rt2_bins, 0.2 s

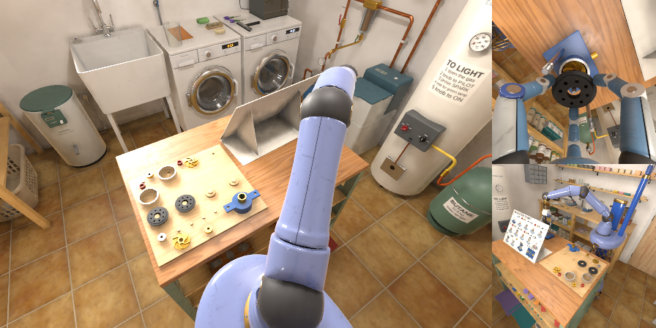R 447 -451 141, 0 1 -100, 53 -85 -1, 66, tips 0 -41 146, 36 20 146, -36 20 146. Base. Head -29 49. Camera 9 113 754, 58 -32 -75, -48 -88 0

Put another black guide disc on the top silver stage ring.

0 128 128 124 128 128 128 163 128 128 128 128 128 128 128 128 128 128 128 128 128 128
